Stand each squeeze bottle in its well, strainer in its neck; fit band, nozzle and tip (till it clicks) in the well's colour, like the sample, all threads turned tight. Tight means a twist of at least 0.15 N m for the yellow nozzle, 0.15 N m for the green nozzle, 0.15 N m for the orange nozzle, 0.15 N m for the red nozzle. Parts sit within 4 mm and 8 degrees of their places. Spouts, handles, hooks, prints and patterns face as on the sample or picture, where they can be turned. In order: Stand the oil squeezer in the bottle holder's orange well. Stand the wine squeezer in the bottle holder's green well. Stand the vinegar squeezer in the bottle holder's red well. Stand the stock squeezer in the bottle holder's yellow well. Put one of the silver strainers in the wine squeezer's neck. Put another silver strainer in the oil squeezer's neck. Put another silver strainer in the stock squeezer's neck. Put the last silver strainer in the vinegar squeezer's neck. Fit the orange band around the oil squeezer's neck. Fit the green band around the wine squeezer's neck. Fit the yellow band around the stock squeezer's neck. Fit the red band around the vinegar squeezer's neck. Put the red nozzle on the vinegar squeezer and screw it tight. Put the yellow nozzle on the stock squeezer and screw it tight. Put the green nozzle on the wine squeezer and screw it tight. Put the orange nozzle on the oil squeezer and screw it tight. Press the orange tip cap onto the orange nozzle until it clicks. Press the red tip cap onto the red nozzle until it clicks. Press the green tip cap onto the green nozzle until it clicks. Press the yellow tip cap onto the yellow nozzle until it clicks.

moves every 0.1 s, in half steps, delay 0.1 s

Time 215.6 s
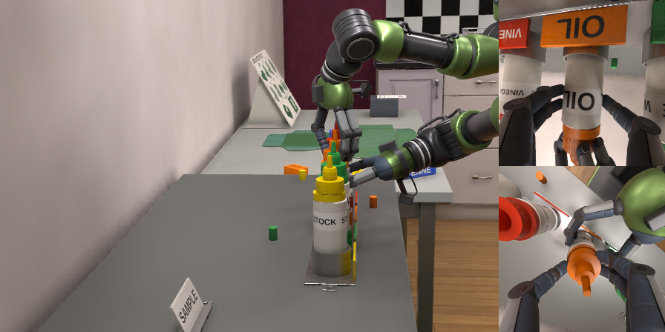C513 R537578605502600497550496413036t500474644i512527646m488528646e627532619 L539593604415537537460499409050t500535646i512468646m488468646e613531525

hold
hold
R500498498500498500500t500520493i500482495m500481495 Lt500493498i500505499m500505499
R500498498500496500500t500518495i500484496m500483496 Lt500501500i500501500m500501500
R502498499500496500500t500516496i500486497m500484496 Lt500502500i500499500m500499500
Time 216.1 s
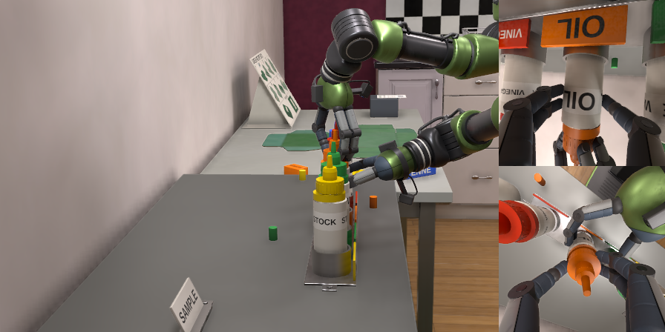C513 R537578605502600497550496414037t500474644i512527646m488528647e627532619 L539593604415537537460500409052t500536646i512467646m488467646e613531525

R502498500500496500500t500515496m500485496 Lt500502500i500497500m500497500
R502498500502490500500t500514496i500487496m500486496 Lt500503500i500496500m500496500
R502498499502484500500t500511498i500491498m500490498 Lt500507500i500491500m500492500
R502498499500484500500t500504499i500497499m500497499
Rt500499500i500501500m500501500
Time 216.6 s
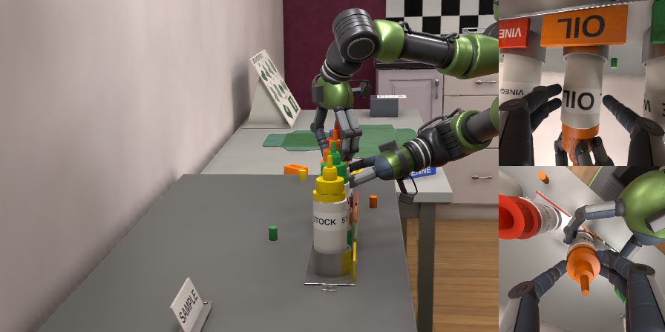C513 R538578605502600497556497417038t500473645i512527646m488528647e627532619 L539592604415537537460499408066t500542646i512459646m488460646e613531526

Rt500498500i500502500m500502500 Lm500497501
Rt500497500i500503500m500503500
Rt500497500i500504500m500504500
R502496499t500493500i500507500m500507500
R502478499i500505500m500505500
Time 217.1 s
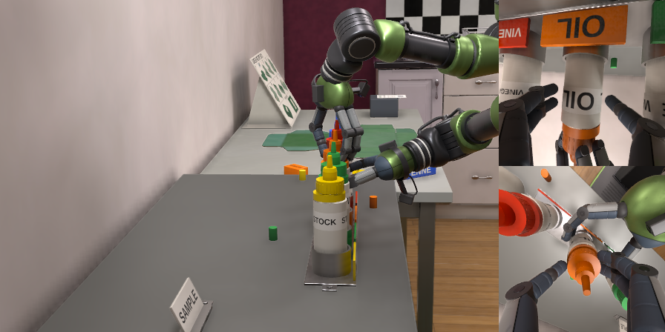C513 R538577605502600497558496419048t500468645i512532646m488533647e628532620 L539592604415537536461499408070t500544646i512457646m488457647e613531526

R506456500m500503500
R518432503t500498500
R535422507t500504500i500496500m500496500
R562440516500502500500t500512500i500488500m500488500
R586468528500506500500m500488500 L505496497
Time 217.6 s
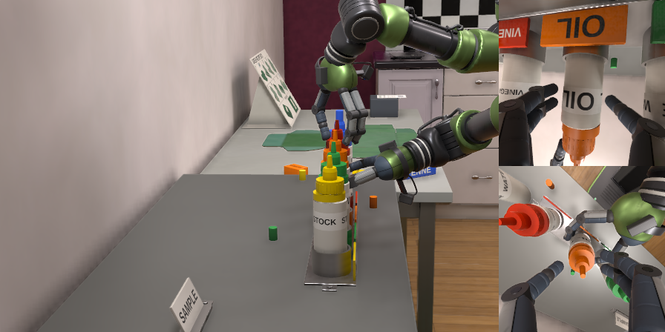C513 R541567606502600497558496419047t500468645i512531647m488532647e630532620 L539593604415537537461500408070t500544646i512457646m488457647e613531526

R595498557500518500500t500507500i500493500m500492500 L519484490500502500500
R594518586500530500500t500504499i500497499m500497499 L540464479500506500500
R580532615500544498500t500503500i500497500m500497500 L563432464494510499500
R562540627499550498500i500498500 L575400447486512497500t500496500i500505501m500504500
R545550623500550498500t500507498i500495499m500494499 L555370438468514490500t500488500i500512501m500512500
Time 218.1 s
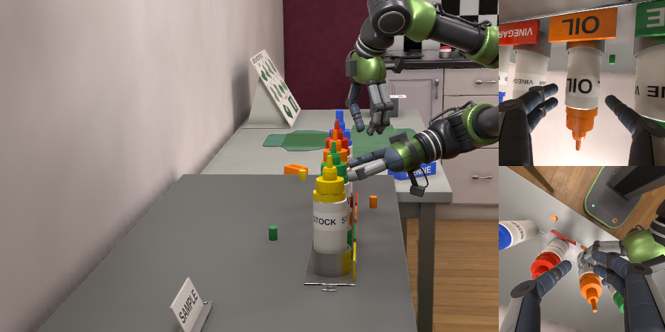C513 R558569623501600496541495409029t500477645i512523646m488523646e647531624 L547584600417539539457498410069t500543646i512458646m488457647e616532515

R534564610500546500500t500501500i500499500m500499500 L521350435447516482500i500512501
R524590591500540500500t500505499i500496499m500496499 L472346441426520473500t500488500i500512500m500512500
R519614573500532500500t500498502i500500501m500501501 L429354447416524466500t500488500i500513500m500512500
R511634552500522500500t500498501 L393376450412530457500t500498499i500502499m500502499
R508642533502514500500 L368406450415536452500t500493498i500506498m500506498
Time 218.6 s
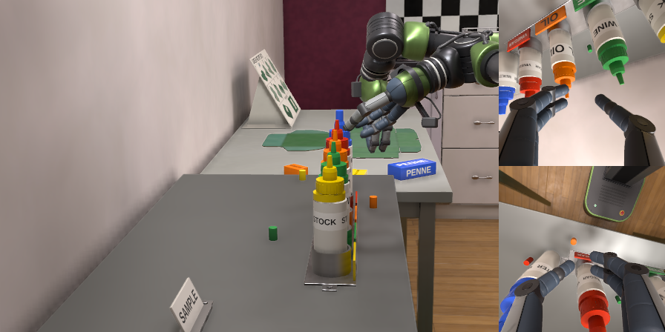C513 R562587641501600494516494401024t500479645i512520646m488520647e651530619 L543558589432569526441470425035t500526646i512475647m488474647e618532506

R506624518 L357450447423542447500t500498500i500501500m500502500
R503596505 L353494446432550443500t500494499i500505499m500505499
R502556500 L357544447445558439500t500491498i500507499m500507499
R502528499 L366586451457564435500t500501500i500500501m500500501
R502510499500500500500 L385624458469566434500t500497500i500502500m500502500
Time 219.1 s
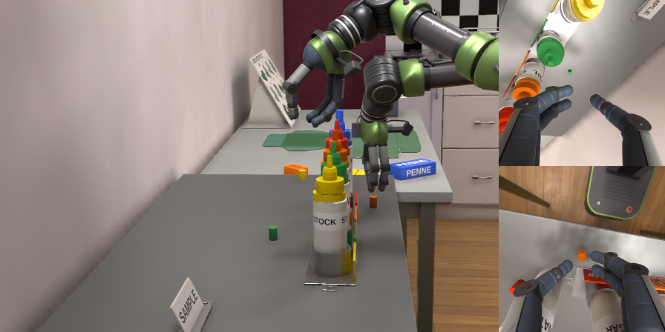C513 R563605643501600495513495401026t500478645i512521647m488521647e649530619 L516558579472596505410475464023t500519644i512480646m488479646e606531522

R502502499 L408650466480564439500t500503502i500499501m500500501
L436666475490552452500t500498500i500502500m500502500
L461668484496538466500t500502501i500499501m500500501
L482648491i500499500
L497616495i500499500
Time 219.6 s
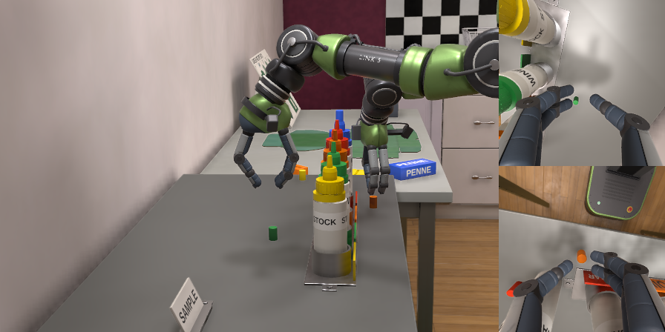C513 R563605643501600495513495401026t500478645i512521647m488521647e649530619 L503588574504600500400504497025t500521645i512479647m488479647e592527528

L502574499
hold
hold
L502504499
hold
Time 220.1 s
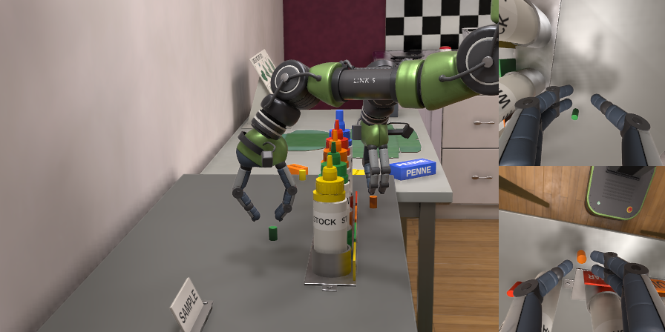C513 R563605643501600495513495401026t500478645i512521647m488521647e649530619 L503597574505600500400505499026t500522646i512479647m488479647e590527528

hold
R500516500
R500530502t500504500i500496500m500496500
R500540502t500503499i500497499m500497499
R500536500t500503500i500497500m500496500
R500524500t500504500i500495500m500495500
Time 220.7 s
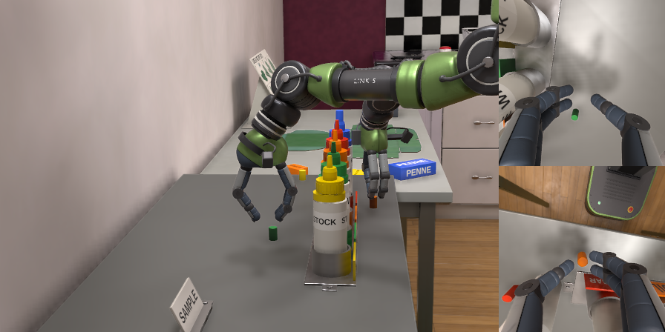C513 R563609643501600495513495401021t500481645i512519647m488519647e648531619 L504598574505600500400505499026t500522646i512479647m488479647e591527528

R500514498
R500506498t500504500i500495500m500495500
Rt500504500i500495500m500495500
Rt500504500i500495500m500495500
R502496499t500505500i500495500m500494500
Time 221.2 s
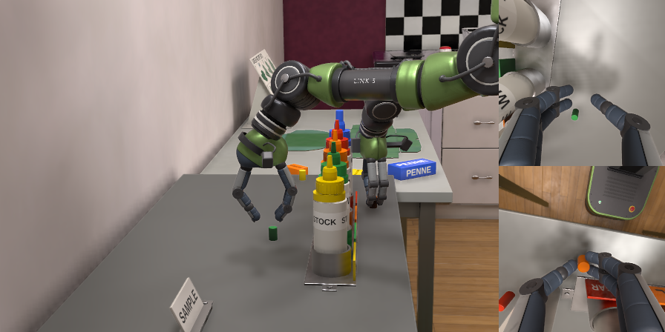C513 R562612643501600495513495401009t500486645i512512647m488512647e646531619 L504598574505600500400505499026t500522646i512479647m488479647e591527528

R502476499t500502499i500498499m500498499
R502450499t500506497i500495497m500495497
R500410494500498500500t500511495i500492496m500491496
R499376487500494500500t500512494i500491496m500490496
R495356472500484500500t500512495
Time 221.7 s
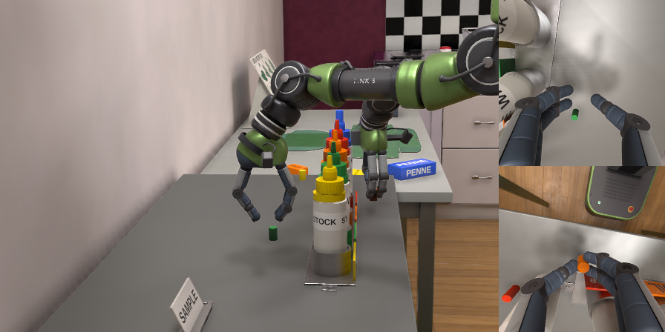C513 R562604643501600495513495401005t500488645i512510646m488510646e649530619 L504598574505600500400505499026t500522646i512479647m488479647e591527528

R493350455500474500500
R486360433498462500500m500490496
R481374413498452500500
R475392388499440498500
R466404374499434498500
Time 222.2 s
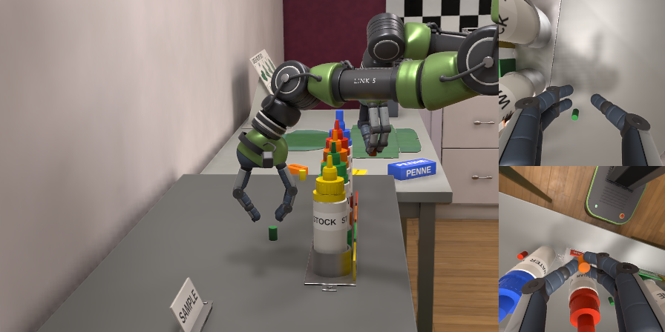C513 R560577632501600495534495406005t500488644i512510646m488510646e650530622 L504598574505600500400505499026t500522646i512479647m488479647e590527528

R451412368498434500500
R435418374498438500500
R415426396498450500500
R402436421498464500500
R408460450498478500500
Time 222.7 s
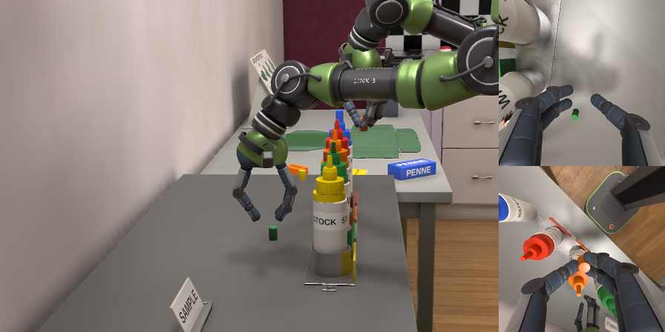C513 R548561609504600496568494427005t500488644i512510646m488510646e634532622 L504598574505600500400505499026t500522646i512479647m488479647e590527528

R427482469498488500500
R456496485
hold
hold
hold
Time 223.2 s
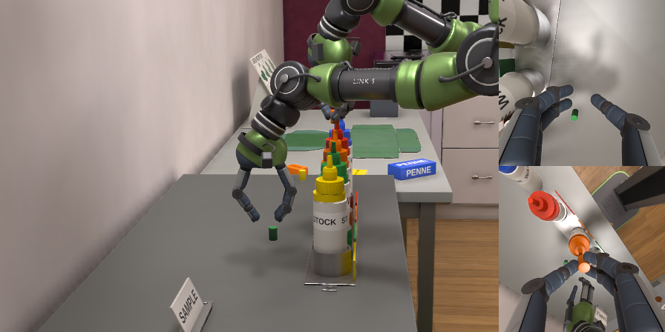C513 R537558604505600496573493432005t500488644i512510646m488510646e624532618 L503598574505600500400505499026t500522646i512479647m488479647e591527528

hold
hold
hold
R503510503
R507518506
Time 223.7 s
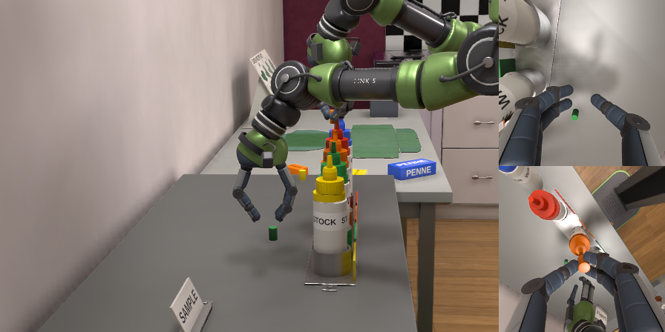C513 R536558604505600496573493432005t500488644i512510646m488510646e624532618 L504598574505600500400505499026t500522646i512479647m488479647e591527528

R509522506
R505518503
R504518501
R502518500
R502514500
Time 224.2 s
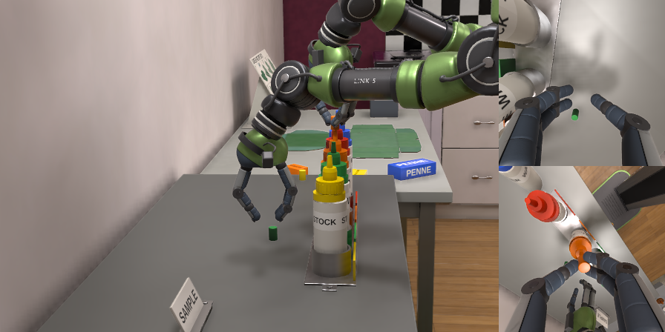C513 R537562605505600496573493432005t500488644i512510646m488510646e626532619 L504598574505600500400505499026t500522646i512479647m488479647e591527528

hold
hold
R502500499
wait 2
R502508499t500516493i500486494m500485493
R502520499t500519490i500483492m500482491
